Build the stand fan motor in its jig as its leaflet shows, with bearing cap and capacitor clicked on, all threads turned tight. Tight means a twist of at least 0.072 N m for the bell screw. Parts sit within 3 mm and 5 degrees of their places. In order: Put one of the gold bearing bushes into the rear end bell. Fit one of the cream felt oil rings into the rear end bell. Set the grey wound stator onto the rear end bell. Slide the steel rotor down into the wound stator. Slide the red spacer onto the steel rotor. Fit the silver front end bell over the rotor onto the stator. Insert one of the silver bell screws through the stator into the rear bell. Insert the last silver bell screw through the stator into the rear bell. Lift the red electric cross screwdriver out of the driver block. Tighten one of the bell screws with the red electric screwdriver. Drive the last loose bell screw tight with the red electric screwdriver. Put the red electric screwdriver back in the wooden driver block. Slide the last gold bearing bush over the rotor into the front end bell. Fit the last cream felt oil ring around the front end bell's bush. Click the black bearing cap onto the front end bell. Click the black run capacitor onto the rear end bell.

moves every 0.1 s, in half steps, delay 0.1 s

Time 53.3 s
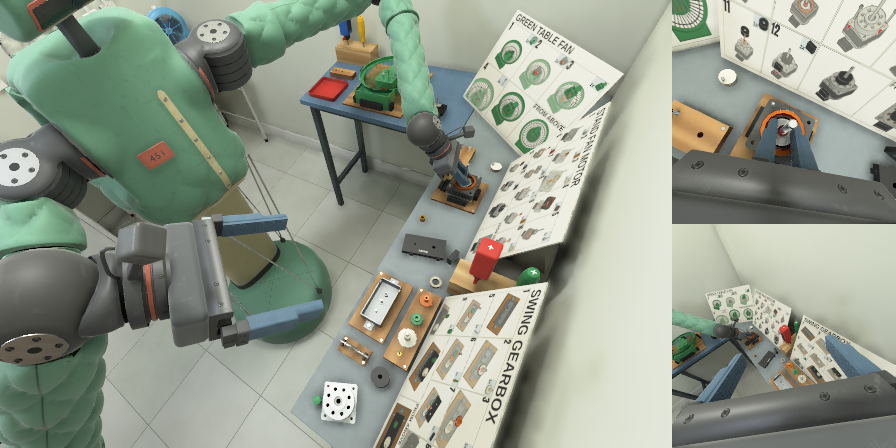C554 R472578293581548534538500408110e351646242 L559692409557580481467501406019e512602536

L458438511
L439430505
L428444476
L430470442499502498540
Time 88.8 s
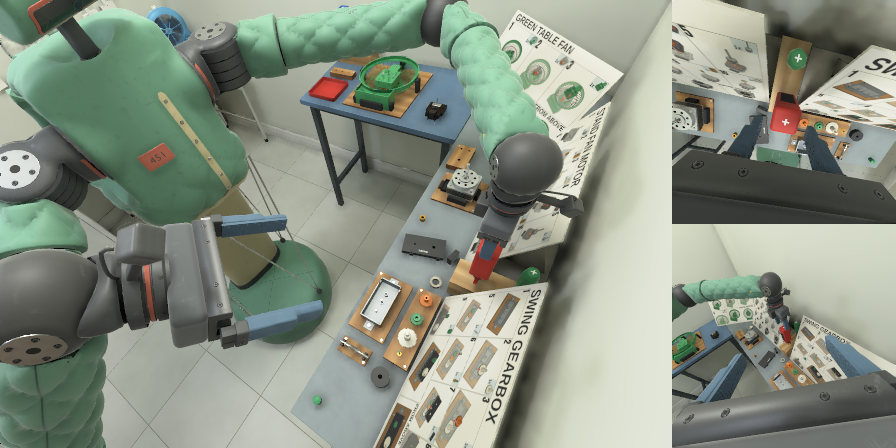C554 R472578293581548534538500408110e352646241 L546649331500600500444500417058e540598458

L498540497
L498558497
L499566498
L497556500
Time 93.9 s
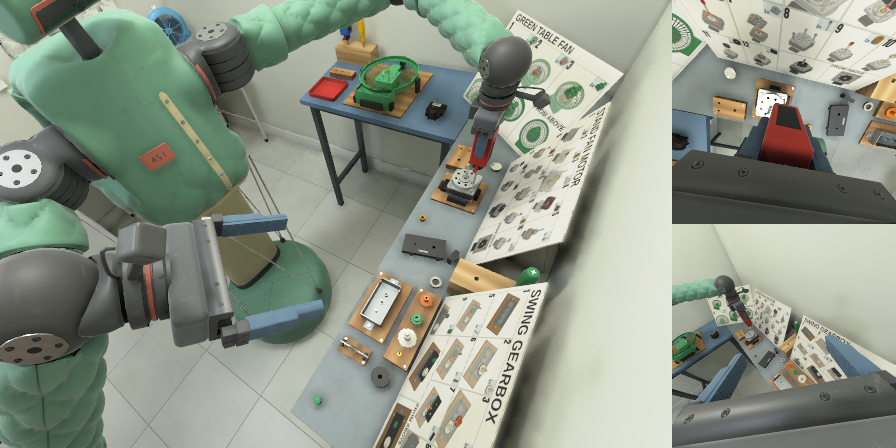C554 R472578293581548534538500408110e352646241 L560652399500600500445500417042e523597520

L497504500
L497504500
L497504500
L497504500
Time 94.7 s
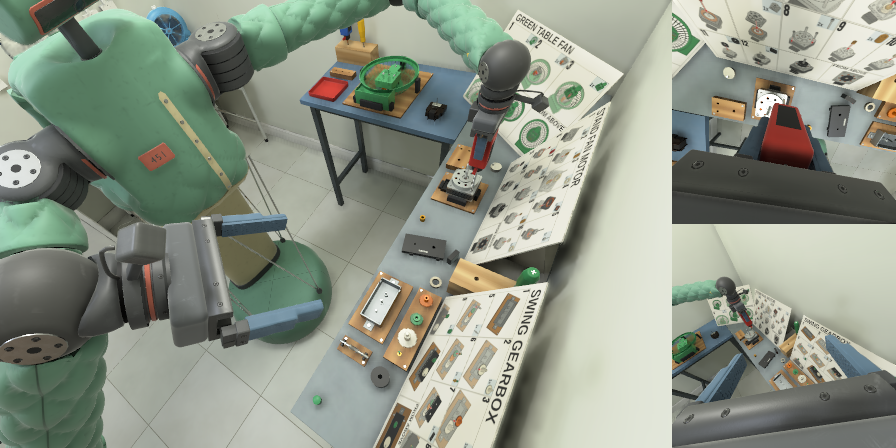C554 R472578293581548534538500408110e352647241 L560654399500600500445500417042e523597520

L496504501
hold
hold
hold
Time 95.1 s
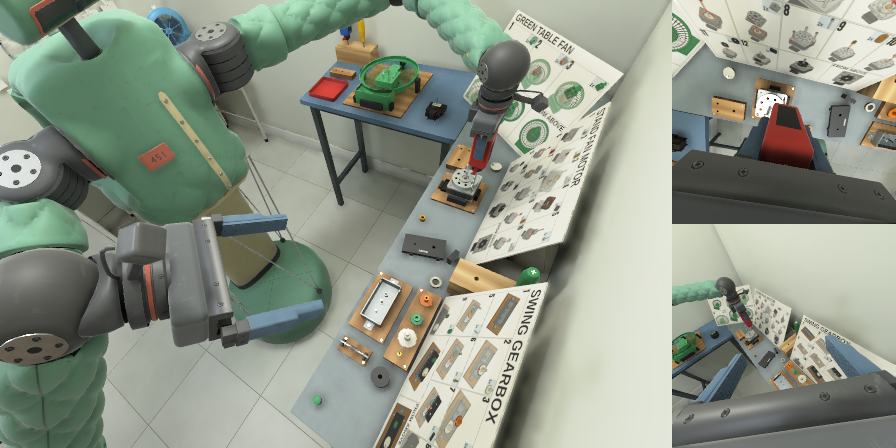C554 R472578293581548534538500408110e352647241 L560654399500600500445500417042e523597520

hold
L497504500
hold
hold
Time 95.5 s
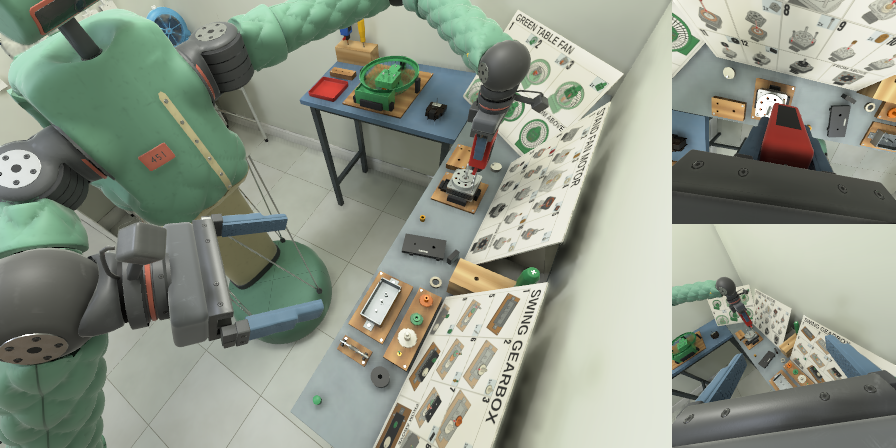C554 R472578293581548534538500408110e352646241 L560654399500600500445500417042e523597520

hold
hold
hold
hold
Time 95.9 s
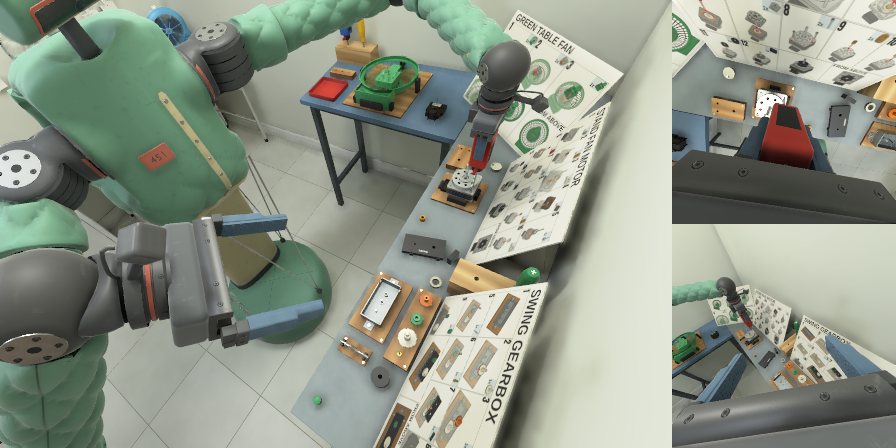C554 R472578293581548534538500408110e352646241 L560654399500600500445500417042e523597520

L496504501
hold
hold
hold
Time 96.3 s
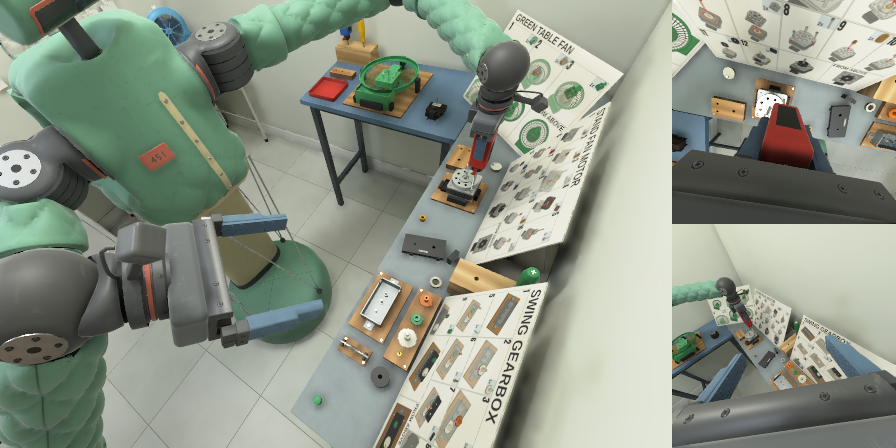C554 R472578293581548534538500408110e352646241 L560654399500600500445500417042e523597520

L497504500
hold
hold
hold
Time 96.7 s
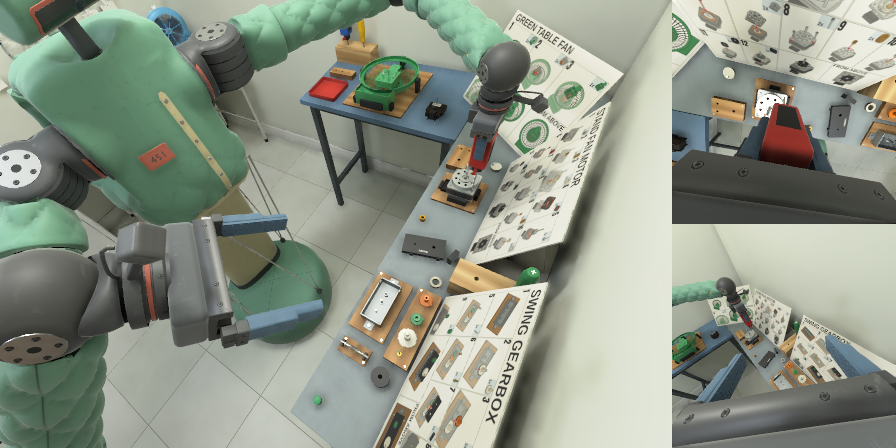C554 R472578293581548534538500408110e352646241 L560654399500600500445500417042e523597520

hold
hold
L496504501
hold
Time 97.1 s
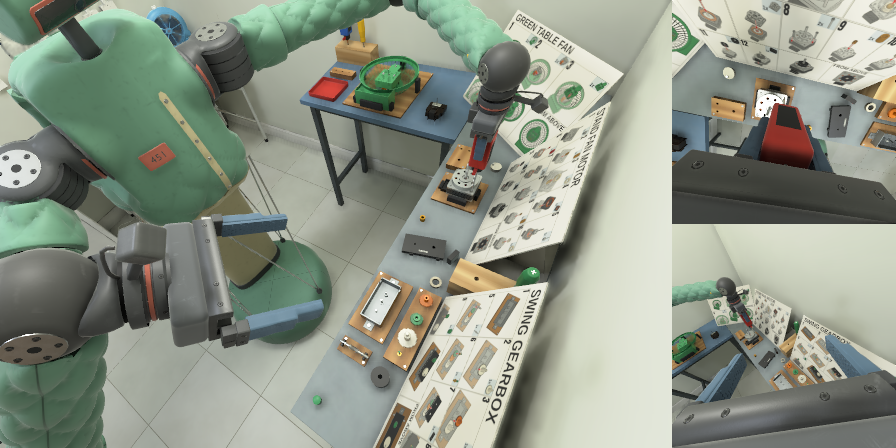C554 R472578293581548534538500408110e352646241 L560655399500600500445500417042e523597520

hold
L497504500
hold
hold
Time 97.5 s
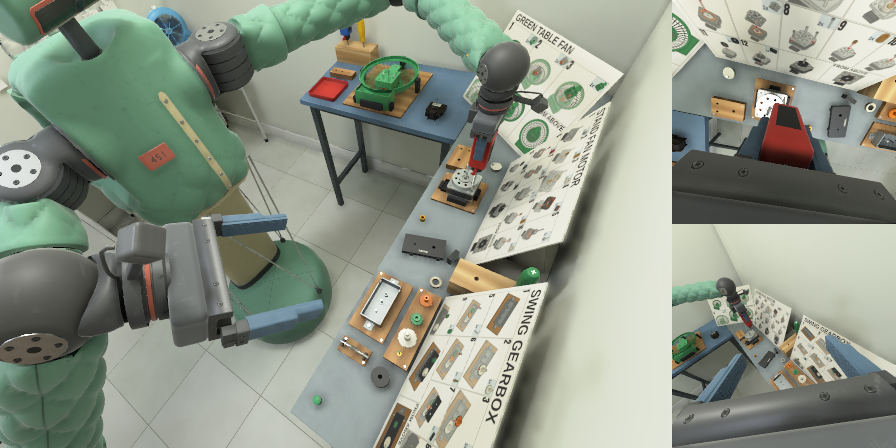C554 R472578293581548534538500408110e352646241 L560655399500600500445500417042e523597520

hold
hold
L497504502
hold
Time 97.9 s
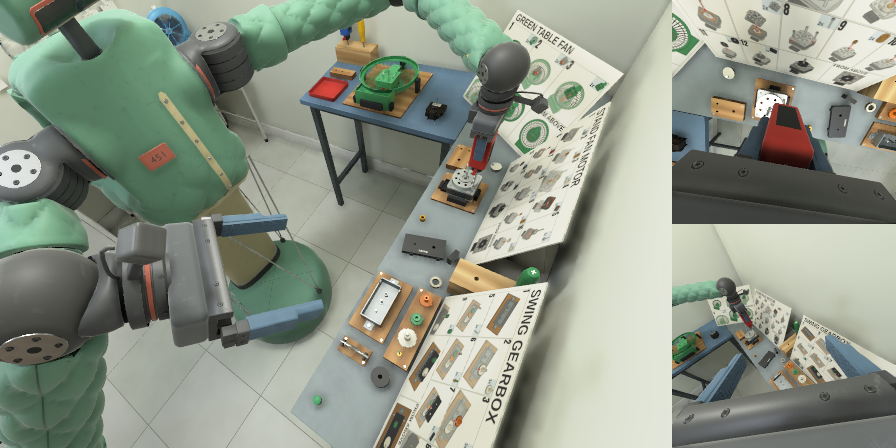C554 R472578293581548534538500408110e352646241 L560655399500600500445500417042e523597520

L497504500
hold
L497506500
hold
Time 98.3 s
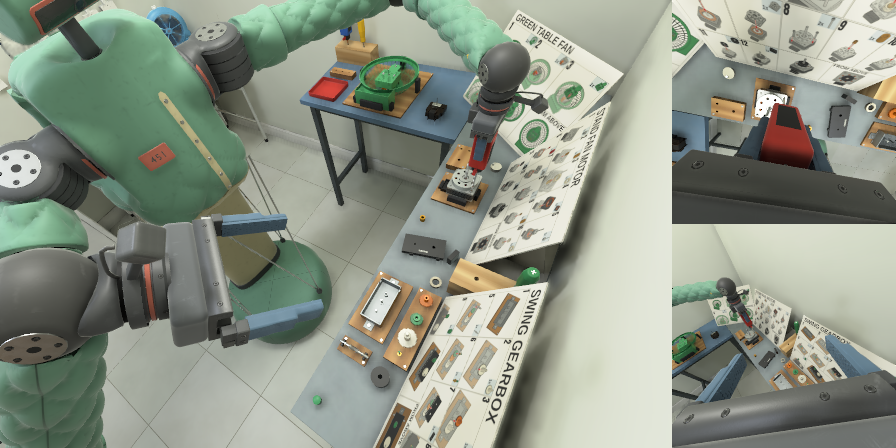C554 R472578293581548534538500408110e352646241 L560655399500600500445500417042e523598520

L496504501
hold
hold
hold
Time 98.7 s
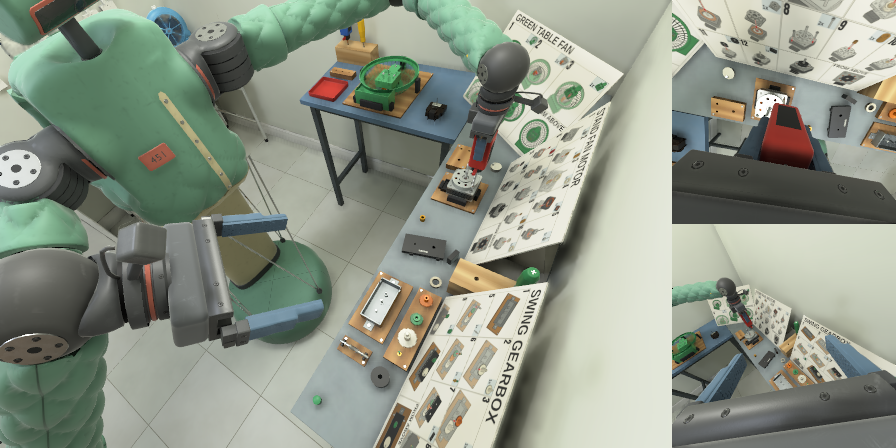C554 R472578293581548534538500408110e352646241 L560655399500600500445500417042e523598520

L497504500
hold
hold
hold
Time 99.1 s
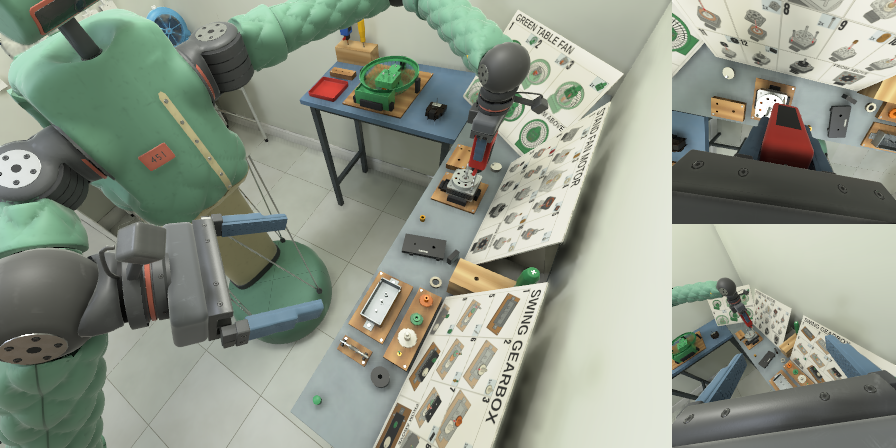C554 R472578293581548534538500408110e352646241 L560655399500600500445500417042e523598520

hold
L496504501
hold
hold
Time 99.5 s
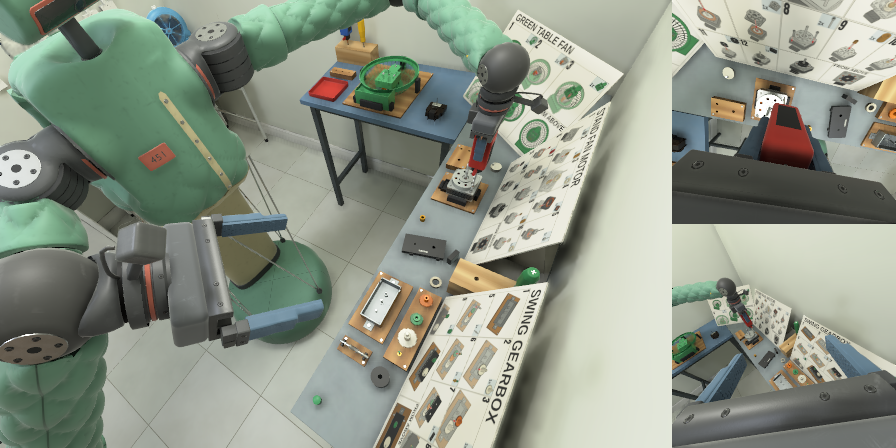C554 R472578293581548534538500408110e352646241 L560655399500600500445500417042e523598520

hold
L497504500
hold
hold
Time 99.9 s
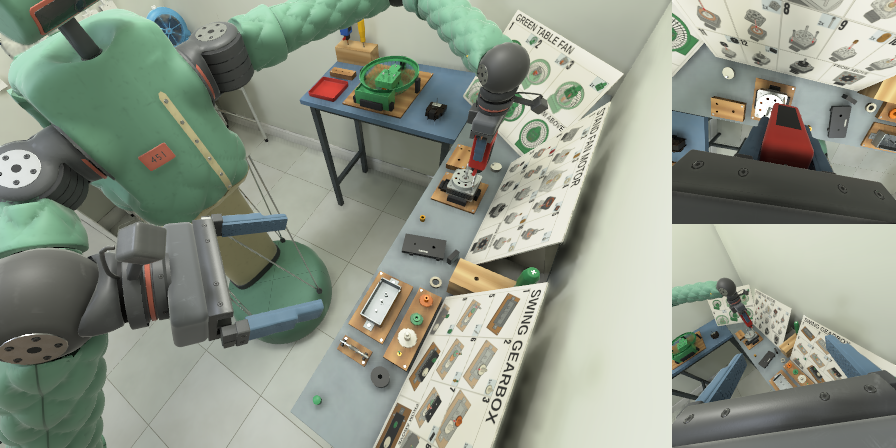C554 R472578293581548534538500408110e352646241 L560655399500600500445500417042e523598520

L496506501
hold
hold
hold
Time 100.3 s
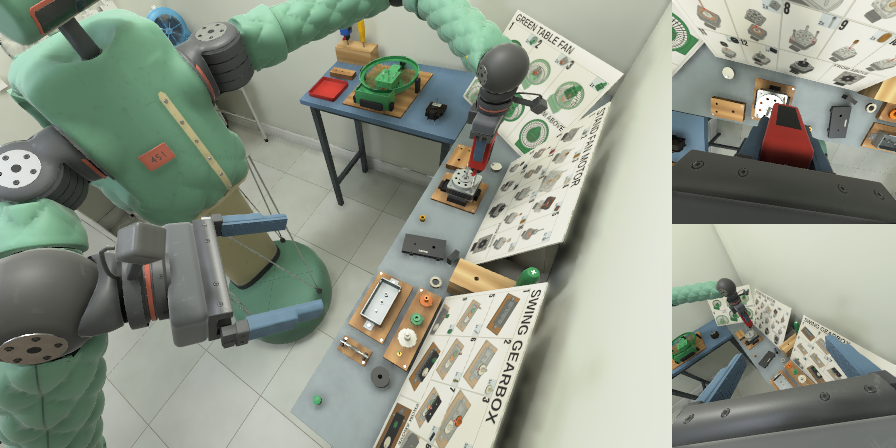C554 R472578293581548534538500408110e352646241 L560655399500600500445500417042e523598520

hold
hold
hold
hold
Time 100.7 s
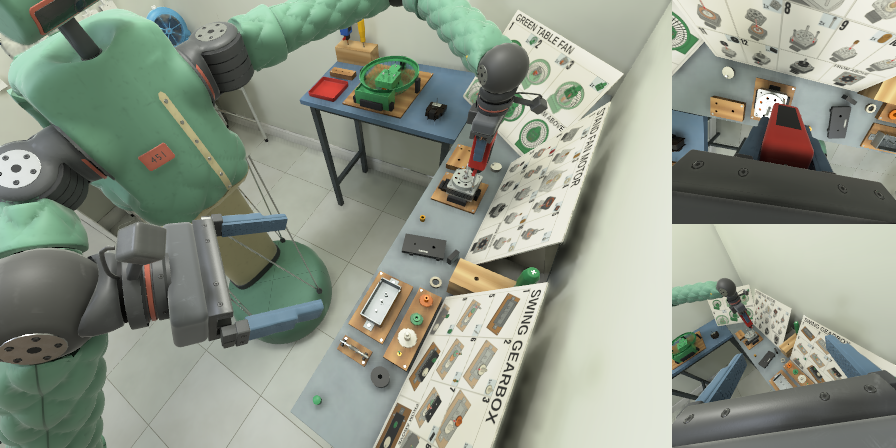C554 R472578293581548534538500408110e352646241 L560655399500600500445500416042e523598520

hold
hold
hold
hold
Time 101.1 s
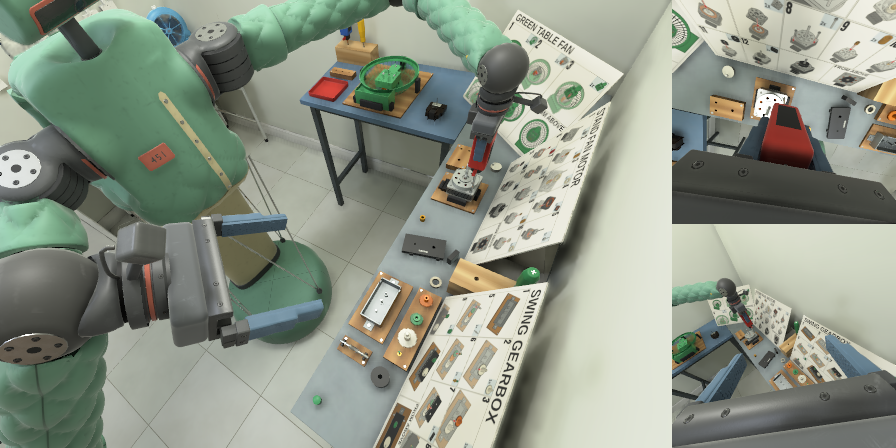C554 R472578293581548534538500408110e352646241 L560655399500600500446500416042e523598520

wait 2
L497502500500502500500
L497500500500498500500
L497496500
L497494500
L496488501
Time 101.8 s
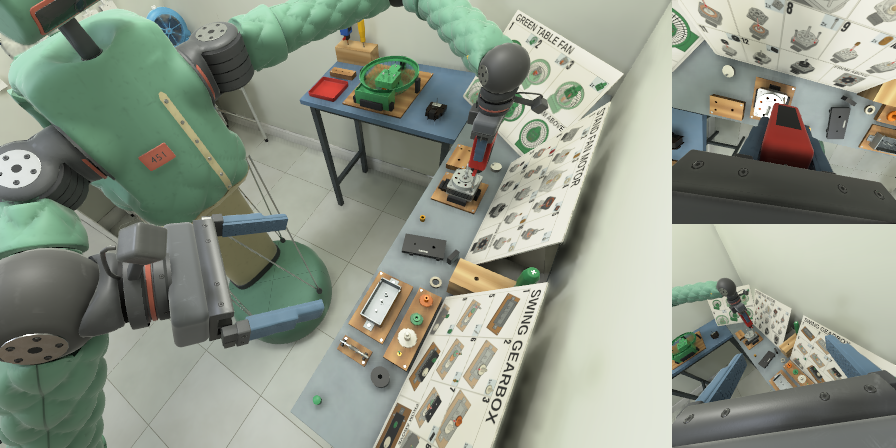C554 R472578293581548534538500408110e352646241 L560655399499600500447500415042e523598520

L496484501
hold
hold
L497494500
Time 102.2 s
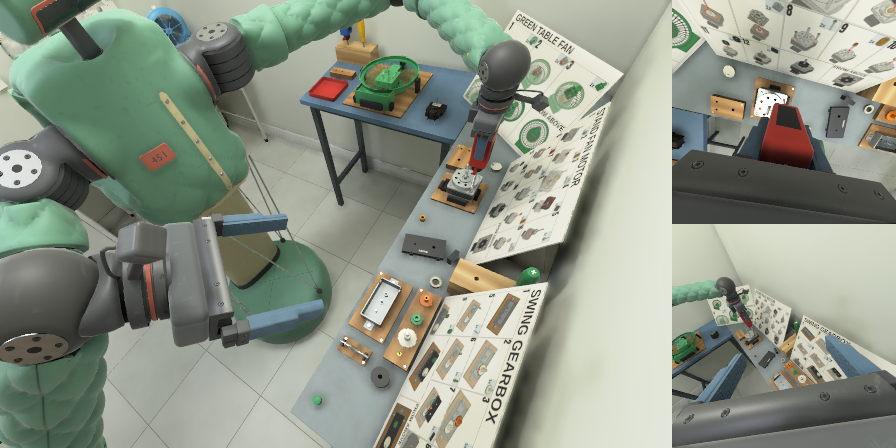C554 R472578293581548534538500408110e352646241 L560654399500600500447500415042e523597520

hold
L498492501
L498474504
L501458512
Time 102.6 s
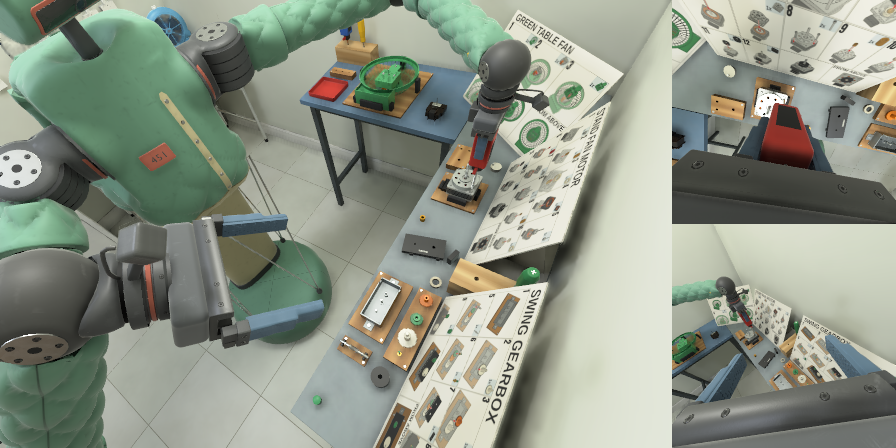C554 R472578293581548534538500408110e352646241 L560654399500600500447500415042e523597520

L515466541
L522482571
L500492577
L471496566
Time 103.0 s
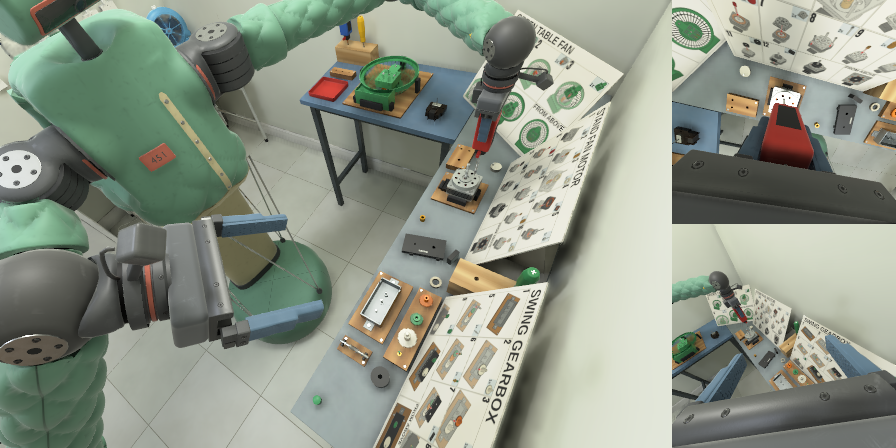C554 R472578293581548534538500408110e352646241 L563648410500600500447499415042e519596527

L462498546
L466500528
L478506514
L488510507
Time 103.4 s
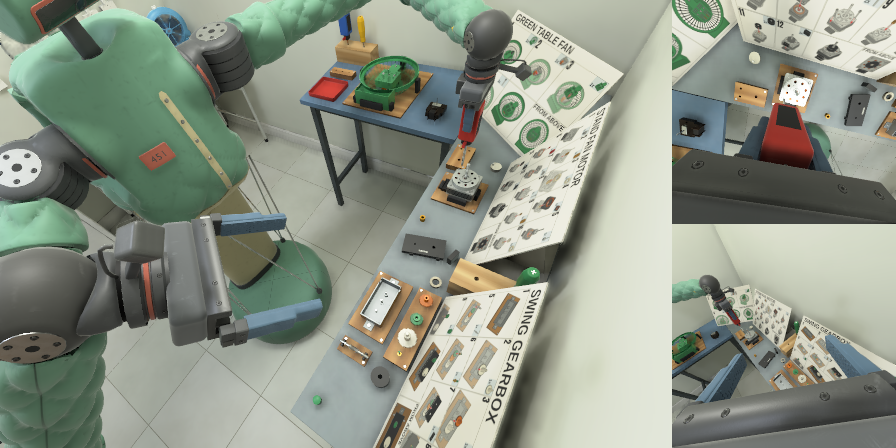C554 R472578293581548534538500408110e352647241 L557649419500600500447500415042e512596537

L495508504
L497504502
L497500500
L497498500
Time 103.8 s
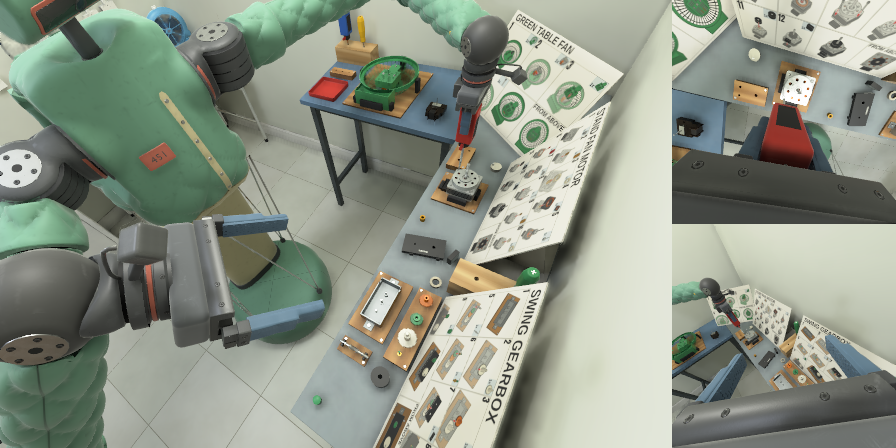C554 R472578293581548534538500408110e352647241 L556652420500600500447500415042e510596538

hold
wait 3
L497496500
L497500500
L497504500
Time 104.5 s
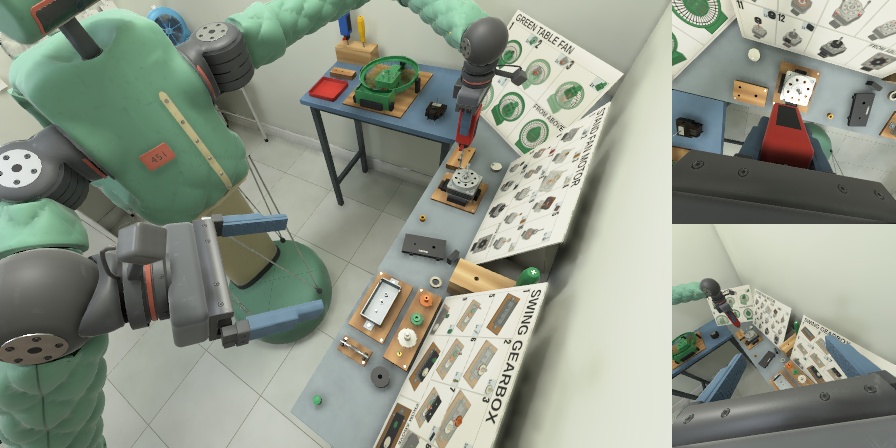C554 R472578293581548534538500408110e352647241 L556652420500600500447500415042e511596538

L497504500
L497502500
L497504500
hold
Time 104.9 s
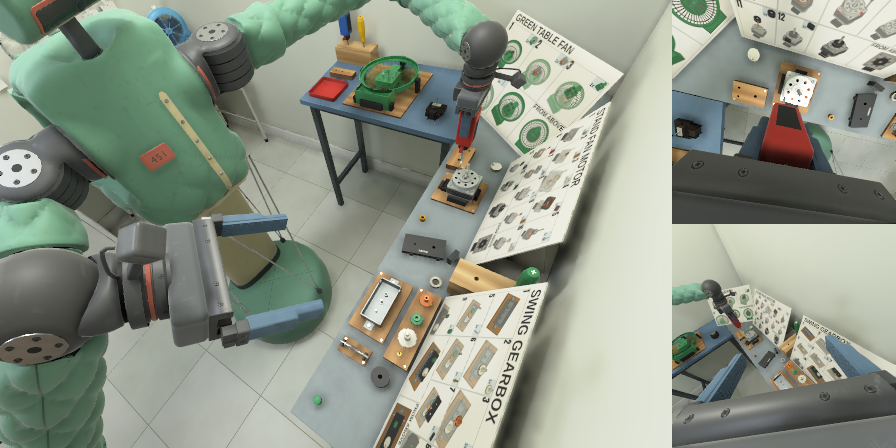C554 R472578293581548534538500408110e352647241 L556654420500600500447500415042e511596538

hold
L497504500
hold
hold
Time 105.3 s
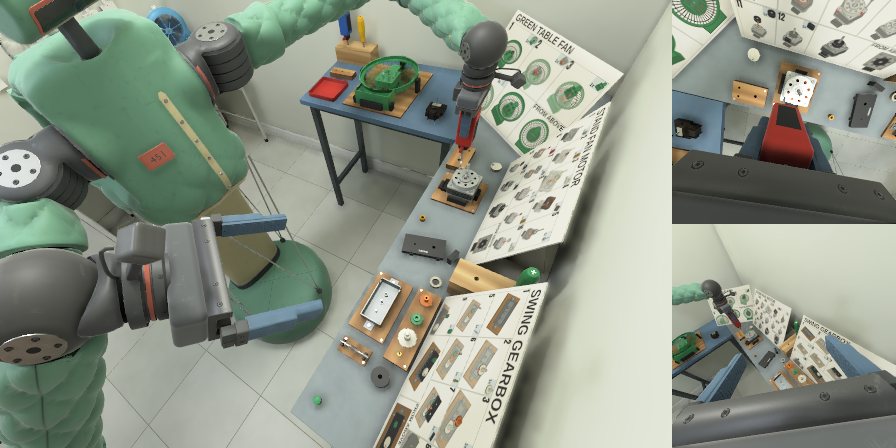C554 R472578293581548534538500408110e352647241 L556654419500600500447500415042e511596538

hold
hold
hold
hold
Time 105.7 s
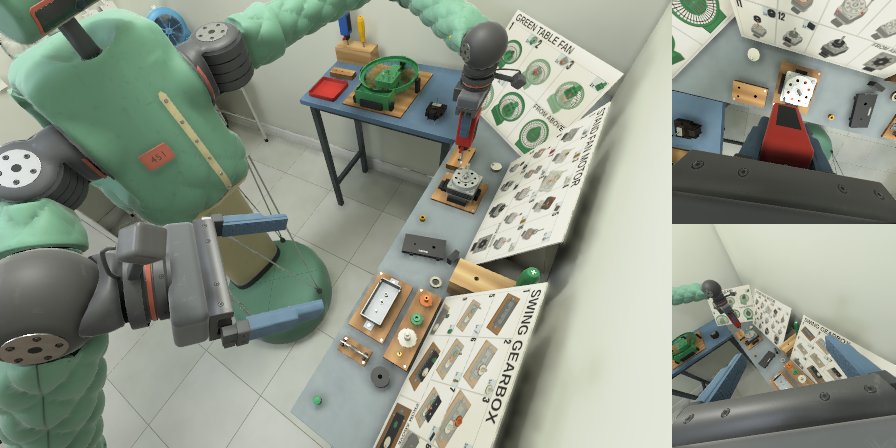C554 R472578293581548534538500408110e352647241 L556654419500600500447500415042e511596538

hold
hold
hold
L496502501
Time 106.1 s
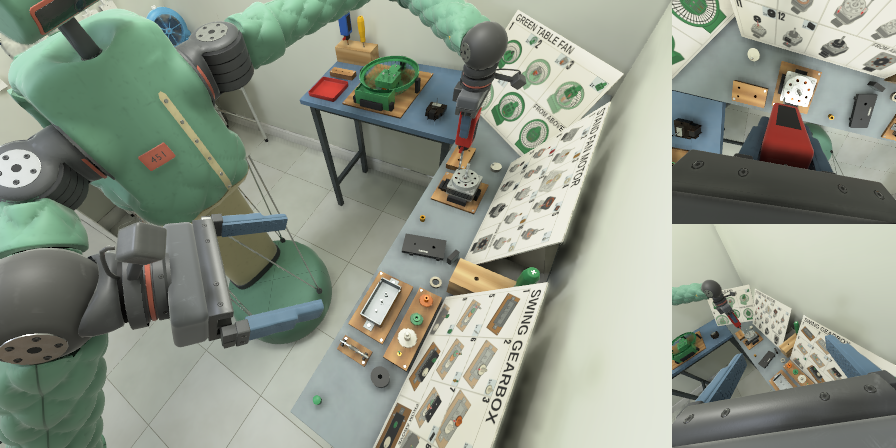C554 R472578293581548534538500408110e352647241 L556654419500600500447500415042e511596538

hold
L497502500
L497504500
hold
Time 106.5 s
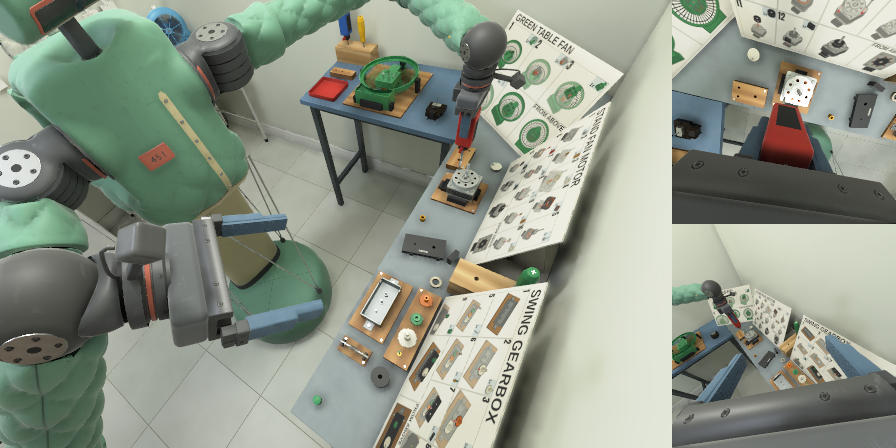C554 R472578293581548534538500408110e352647241 L556654420500600500447500415042e511596538

hold
L497502500
hold
hold
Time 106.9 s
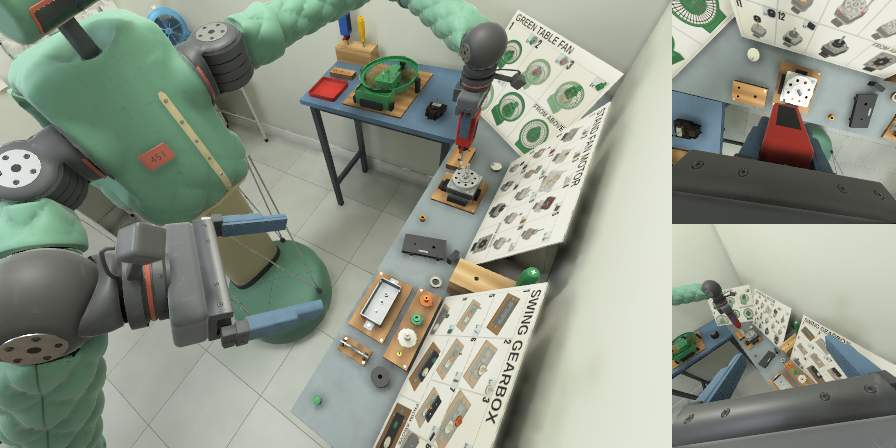C554 R472578293581548534538500408110e352647241 L556654419500600500447500415042e511596538

hold
L496504501
hold
L497502500
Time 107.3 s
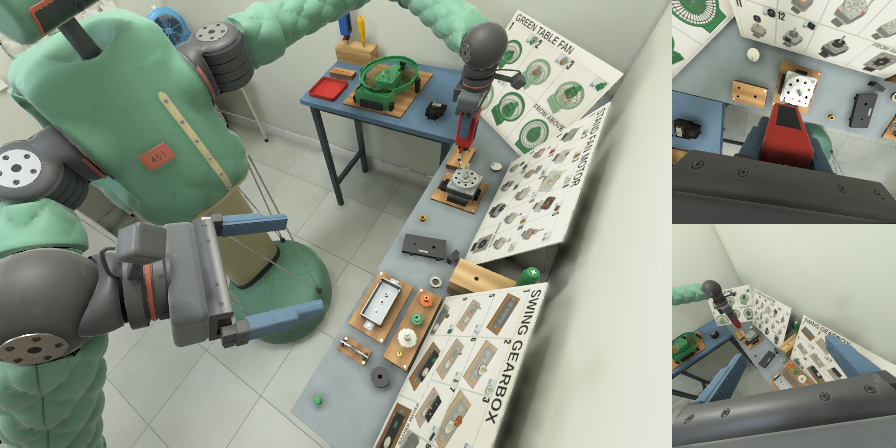C554 R472578293581548534538500408110e352647241 L556655419500600500447500415042e511596538

L497502500
hold
hold
L496504501
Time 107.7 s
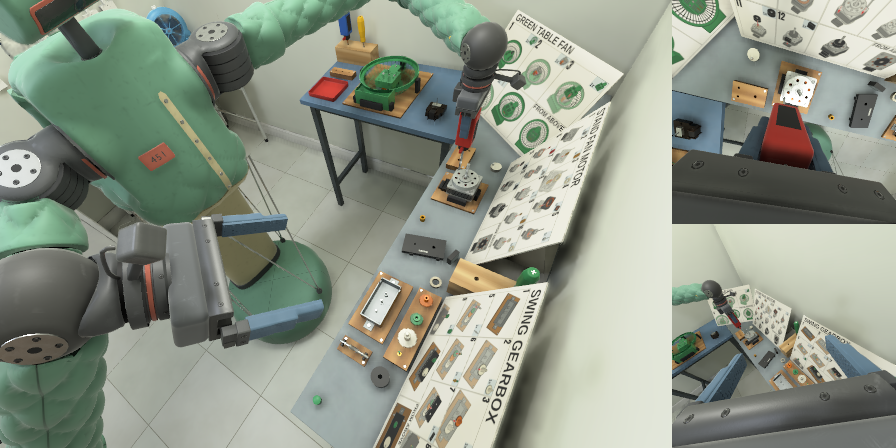C554 R472578293581548534538500408110e352647241 L556655419500600500447500415042e511596538

hold
L497502500
hold
hold
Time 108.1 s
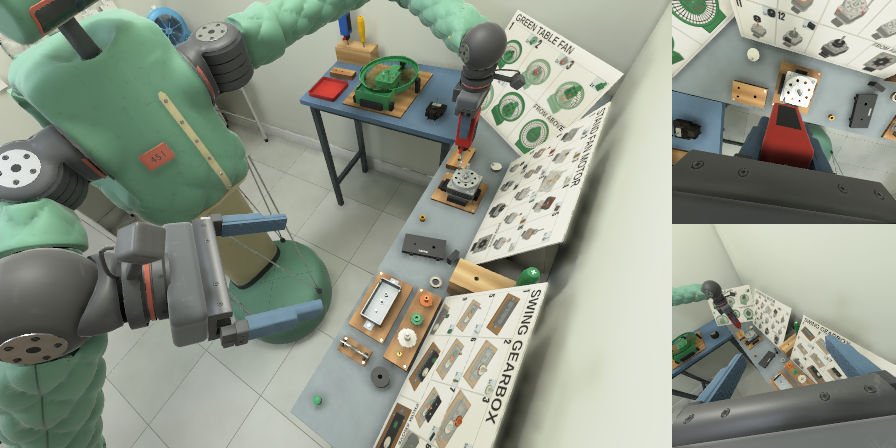C554 R472578293581548534538500408110e352647241 L556655420500600500447500415042e511596538

L497504500
hold
L496502501
hold
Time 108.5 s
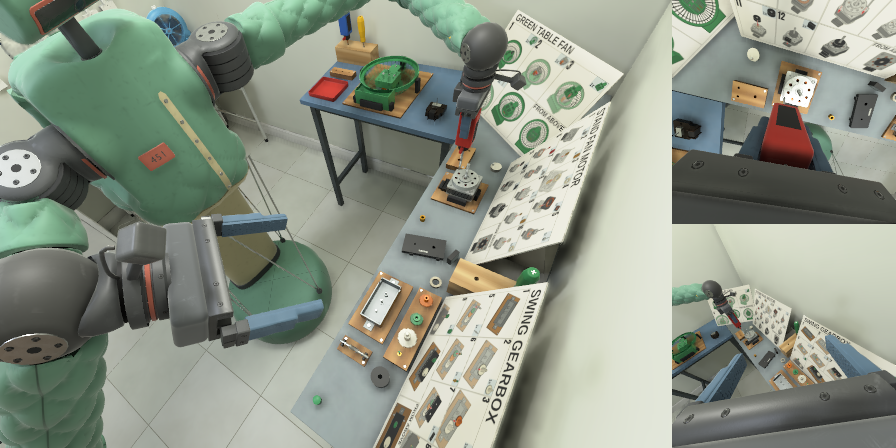C554 R472578293581548534538500408110e352647241 L556655419500600500447500415042e511596538

L497502500
L497504500
hold
hold
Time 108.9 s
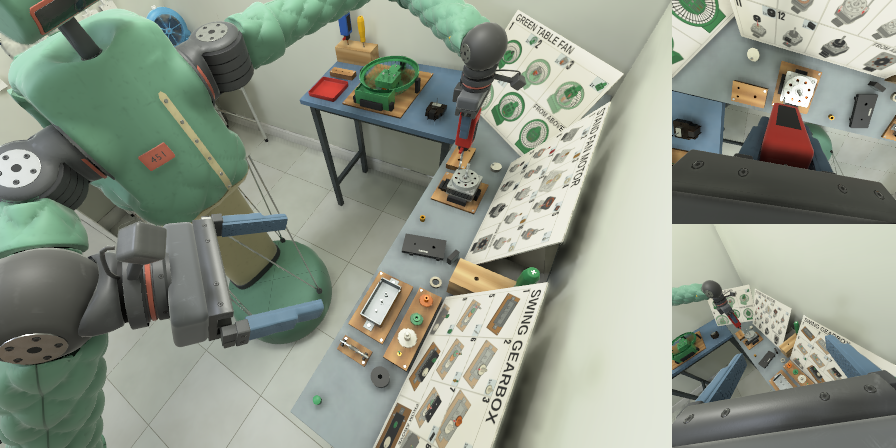C554 R472578293581548534538500408110e352647241 L556655420500600500447500415042e511596538

L497502500
hold
hold
hold
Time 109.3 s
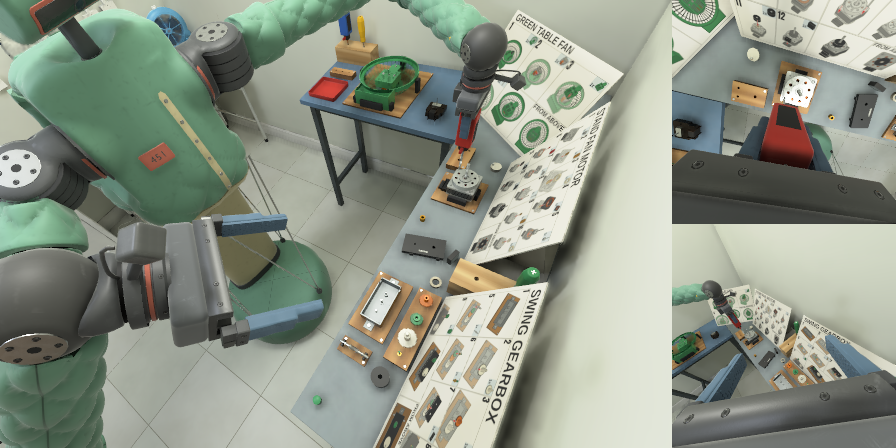C554 R472578293581548534538500408110e352647241 L556655419499600500447500415042e511597538

L496502501
hold
hold
L497502500
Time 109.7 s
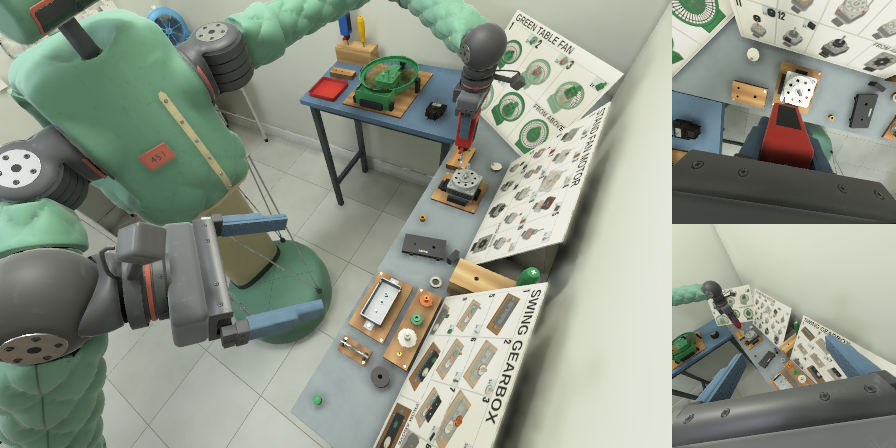C554 R472578293581548534538500408110e352647241 L556655420500600500447500415042e511596538

hold
hold
L497504500
hold
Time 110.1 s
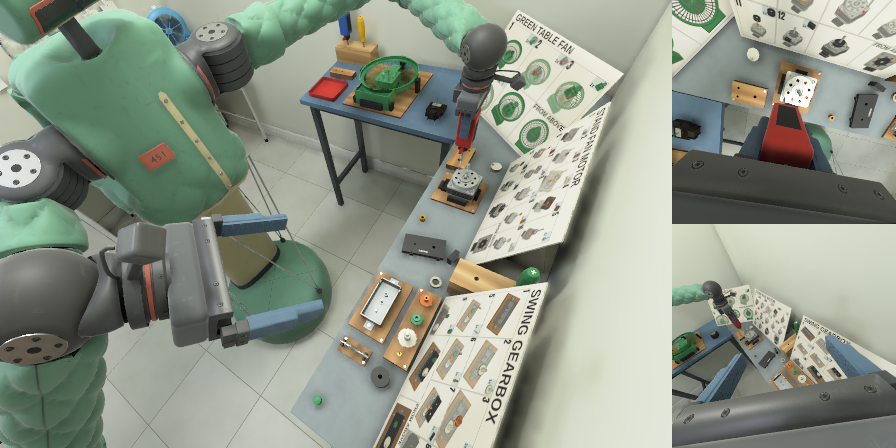C554 R472578293581548534538500408110e352647241 L556655420500600500447500415042e511597538

hold
L497502500
hold
hold
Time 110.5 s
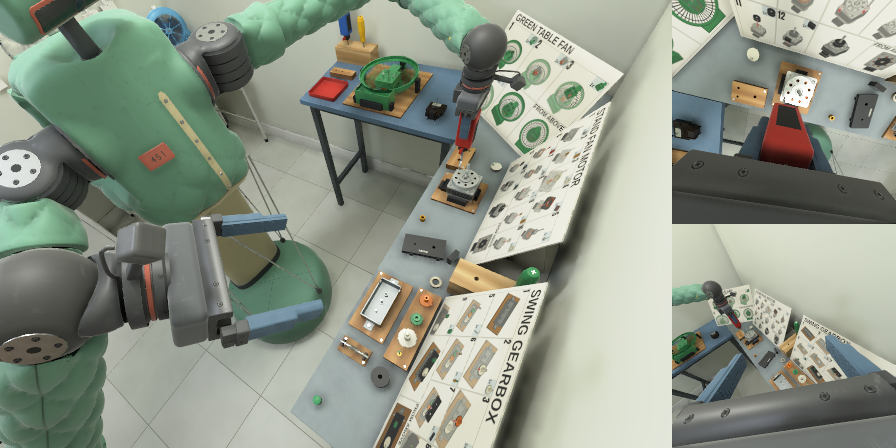C554 R472578293581548534538500408110e352647241 L556655419500600500447500415042e511597538

L496502501
hold
hold
L497502500
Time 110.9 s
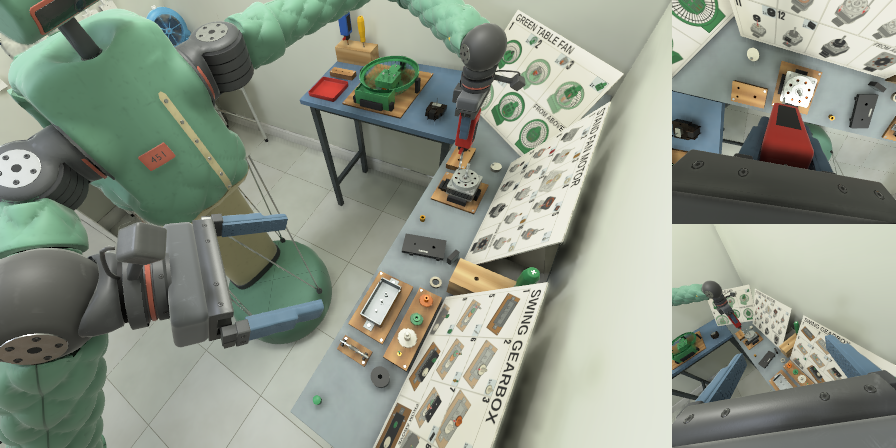C554 R472578293581548534538500408110e352647241 L556655420500600500447500415042e511597538

hold
hold
hold
hold
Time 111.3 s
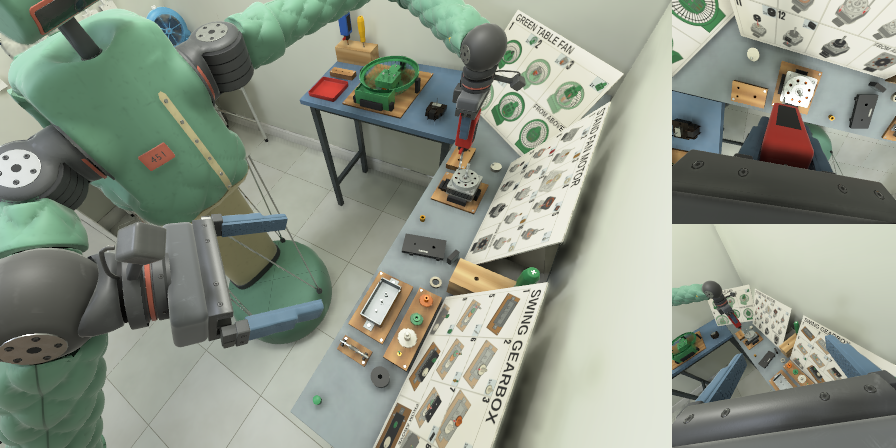C554 R472578293581548534538500408110e352647241 L556655420500600500447500415042e511597538

L497504500
hold
hold
L497502500
